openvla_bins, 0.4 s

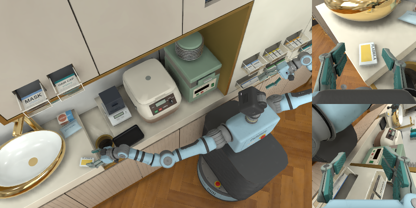R 612 -121 1567, -75 51 43, -66 -54 -52, 77. L -371 317 1624, -85 26 46, 9 -78 62, 78. Camera 2390, -7 -49 -87

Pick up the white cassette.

128 130 131 128 128 128 165 128 130 131 128 128 128 165
